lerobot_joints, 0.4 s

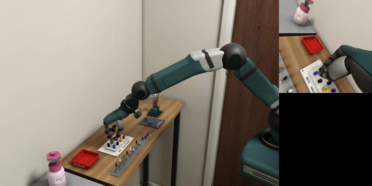R joints -39 36 82 24 0, 573 438 64, 0 0 -100, 78 63 0, 0, tips 15 37 124, 16 56 125, 6 44 69. Torso joints 475. Camera -141 1071 661, 62 -69 -39, -74 -67 0
{"j1.pos": -39.2, "j2.pos": 36.3, "j3.pos": 82.4, "j4.pos": 24.3, "j5.pos": 0.1, "grip.pos": 0, "thumb_x.pos": 15.2, "thumb_y.pos": 37.1, "thumb_z.pos": 123.9, "index_x.pos": 16.1, "index_y.pos": 55.9, "index_z.pos": 124.9, "middle_x.pos": 6.5, "middle_y.pos": 44.1, "middle_z.pos": 69.4, "t1.pos": 475.2}

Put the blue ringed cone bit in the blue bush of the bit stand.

{"j1.pos": -39.3, "j2.pos": 36.9, "j3.pos": 83.2, "j4.pos": 22.8, "j5.pos": 0.1, "grip.pos": 0, "thumb_x.pos": 15.3, "thumb_y.pos": 38.7, "thumb_z.pos": 123.0, "index_x.pos": 15.9, "index_y.pos": 54.9, "index_z.pos": 124.3, "middle_x.pos": 6.4, "middle_y.pos": 44.0, "middle_z.pos": 70.0, "t1.pos": 475.3}
